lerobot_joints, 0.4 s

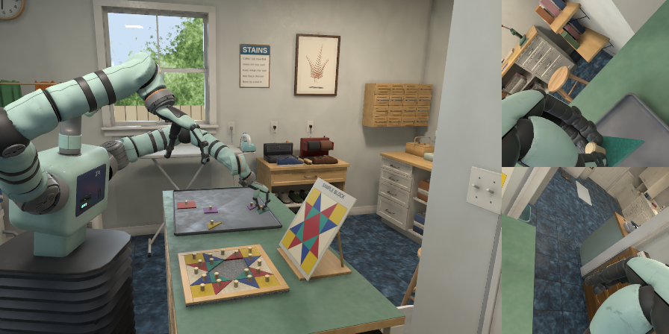R joints 143 83 -100 94 -120 109 -158, 499 -309 1286, 0 0 -100, 94 -34 0, 81, tips 13 -10 103, 18 89 104, 3 90 105. L joints 105 61 -109 83 88 -60 93, 649 284 962, 0 0 -100, -94 -34 0, 6, tips 13 -29 104, 21 -47 105, 6 -47 105. Torso joints 232. Base. Camera 693 -1074 1447, -6 97 -23, 100 7 1
{"right_j1.pos": 143.3, "right_j2.pos": 83.0, "right_j3.pos": -99.9, "right_j4.pos": 94.5, "right_j5.pos": -119.6, "right_j6.pos": 108.6, "right_j7.pos": -158.4, "right_grip.pos": 100, "right_thumb_x.pos": 12.6, "right_thumb_y.pos": -10.4, "right_thumb_z.pos": 103.3, "right_index_x.pos": 17.8, "right_index_y.pos": 89.0, "right_index_z.pos": 104.3, "right_middle_x.pos": 3.4, "right_middle_y.pos": 89.6, "right_middle_z.pos": 105.3, "left_j1.pos": 105.3, "left_j2.pos": 60.7, "left_j3.pos": -108.7, "left_j4.pos": 82.7, "left_j5.pos": 88.2, "left_j6.pos": -60.1, "left_j7.pos": 92.6, "left_grip.pos": 7, "left_thumb_x.pos": 13.2, "left_thumb_y.pos": -28.6, "left_thumb_z.pos": 104.1, "left_index_x.pos": 20.5, "left_index_y.pos": -46.6, "left_index_z.pos": 104.8, "left_middle_x.pos": 5.5, "left_middle_y.pos": -47.1, "left_middle_z.pos": 105.4, "t1.pos": 232.4, "forward.pos": 0.0, "left.pos": 0.0, "turn_left.pos": 0.0}

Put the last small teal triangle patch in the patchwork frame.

{"right_j1.pos": 143.3, "right_j2.pos": 83.1, "right_j3.pos": -99.9, "right_j4.pos": 94.6, "right_j5.pos": -119.7, "right_j6.pos": 108.6, "right_j7.pos": -158.4, "right_grip.pos": 100, "right_thumb_x.pos": 12.6, "right_thumb_y.pos": -10.3, "right_thumb_z.pos": 103.3, "right_index_x.pos": 17.8, "right_index_y.pos": 89.0, "right_index_z.pos": 104.3, "right_middle_x.pos": 3.4, "right_middle_y.pos": 89.6, "right_middle_z.pos": 105.3, "left_j1.pos": 107.2, "left_j2.pos": 60.4, "left_j3.pos": -108.7, "left_j4.pos": 86.1, "left_j5.pos": 87.3, "left_j6.pos": -57.4, "left_j7.pos": 88.5, "left_grip.pos": 4, "left_thumb_x.pos": 13.2, "left_thumb_y.pos": -30.4, "left_thumb_z.pos": 103.7, "left_index_x.pos": 20.3, "left_index_y.pos": -45.7, "left_index_z.pos": 104.5, "left_middle_x.pos": 5.5, "left_middle_y.pos": -45.9, "left_middle_z.pos": 104.8, "t1.pos": 232.5, "forward.pos": 0.0, "left.pos": 0.0, "turn_left.pos": 0.0}
